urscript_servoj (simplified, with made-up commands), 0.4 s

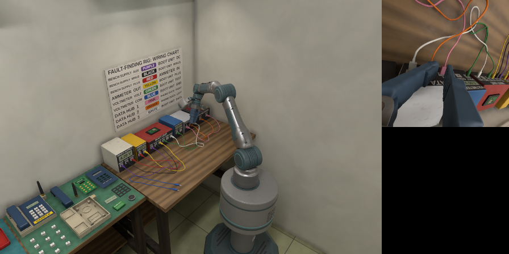R joints 26 39 73 20 79 -33, 613 -196 98, -1 38 -92, -1 92 38, 16. Torso joints 23. Base. Camera -512 1146 1087, 56 -66 -51, -77 -64 -1
servoj([0.4623, 0.6848, 1.2819, 0.3559, 1.3717, -0.5778])
rq_move(208)
set_torso([0.023])
set_base([0.000, 0.000, 0.0000])

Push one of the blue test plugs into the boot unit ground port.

servoj([0.3143, 0.5271, 1.4846, 0.2773, 1.4254, -0.8835])
rq_move(163)
set_base([0.000, 0.000, -0.0002])
